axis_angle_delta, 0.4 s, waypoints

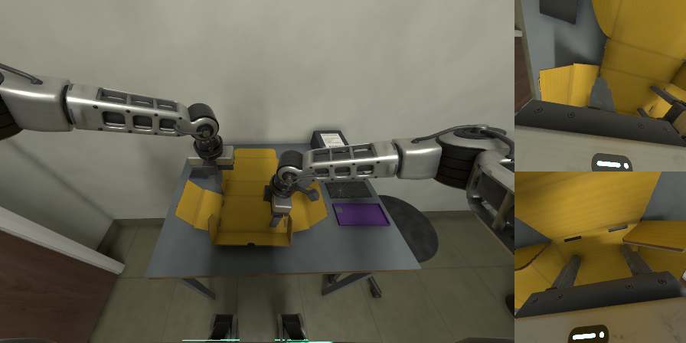R 394 -50 816, 0 14 -99, -100 1 0, 78. L 456 118 902, 6 0 -100, 0 -100 0, 0. Base. Head 0 48. Camera 117 0 1312, 67 0 -74, 0 -100 0

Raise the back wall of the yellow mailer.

right position: -0.1 0.0 -1.2; rotation: 0.36 0.30 0.88 0.5; gripper: 7.8
left position: 8.1 0.0 -2.1; rotation: -0.10 -0.99 -0.04 0.1
base: 0.0 0.0 0.0
